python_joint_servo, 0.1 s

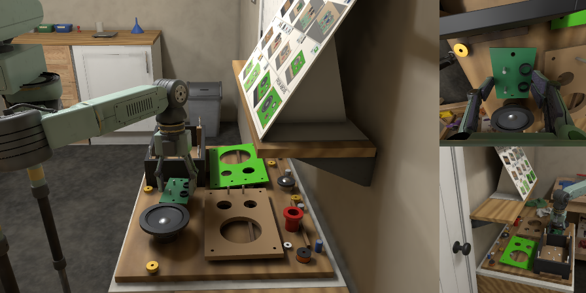R joints 76 103 -81 131 -81 94 -26, 586 -92 77, 4 -15 -99, 99 -15 6, 71. Torso joints 618. Base. Camera 680 -913 590, 2 90 -44, 100 -2 0
arm.servo_j([1.328, 1.801, -1.419, 2.280, -1.416, 1.641, -0.454])
arm.gripper.move(0.071)
torso.move(0.618)
base.move(0.000, 0.000, 0.000)

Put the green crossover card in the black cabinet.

arm.servo_j([1.340, 1.852, -1.326, 2.236, -1.283, 1.652, -0.170])
arm.gripper.move(0.062)
